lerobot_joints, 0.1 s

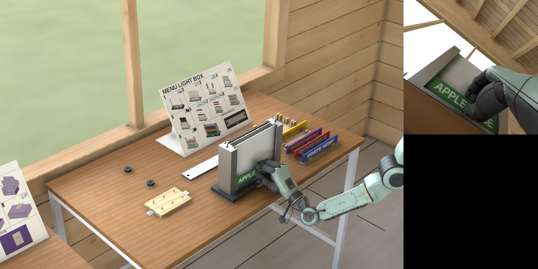R joints 32 16 43 -142 -72 143, 520 -450 60, 28 -95 -16, 4 -15 99, 13, tips 19 40 148, 31 72 150, 8 72 149, -13 48 78. Torso joints 702. Base. Camera 1550 1085 1344, -39 -76 -52, -89 46 -1
{"j1.pos": 32.0, "j2.pos": 15.7, "j3.pos": 42.5, "j4.pos": -141.7, "j5.pos": -71.8, "j6.pos": 143.4, "grip.pos": 11, "thumb_x.pos": 19.4, "thumb_y.pos": 40.4, "thumb_z.pos": 147.9, "index_x.pos": 30.5, "index_y.pos": 72.4, "index_z.pos": 149.6, "middle_x.pos": 8.3, "middle_y.pos": 72.1, "middle_z.pos": 149.3, "ring_x.pos": -13.3, "ring_y.pos": 48.4, "ring_z.pos": 77.8, "t1.pos": 701.7, "forward.pos": 0.0, "left.pos": 0.0, "turn_left.pos": 0.0}

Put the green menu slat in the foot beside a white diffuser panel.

{"j1.pos": 31.9, "j2.pos": 15.9, "j3.pos": 42.1, "j4.pos": -141.6, "j5.pos": -72.4, "j6.pos": 143.4, "grip.pos": 14, "thumb_x.pos": 19.4, "thumb_y.pos": 37.4, "thumb_z.pos": 147.9, "index_x.pos": 30.5, "index_y.pos": 75.4, "index_z.pos": 149.6, "middle_x.pos": 8.3, "middle_y.pos": 75.1, "middle_z.pos": 149.3, "ring_x.pos": -13.3, "ring_y.pos": 48.4, "ring_z.pos": 78.8, "t1.pos": 701.6, "forward.pos": 0.0, "left.pos": 0.0, "turn_left.pos": 0.0}
